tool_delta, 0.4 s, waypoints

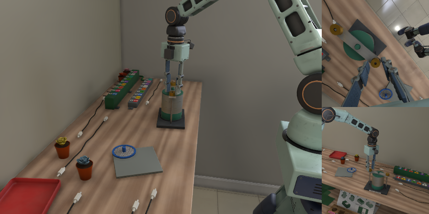R 61 363 1023, 0 100 -1, 80 0 -60, 37. Base. Camera 1391, 1 40 92, 100 -3 0

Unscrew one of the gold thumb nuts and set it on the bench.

R500500502500500603500 B500500500
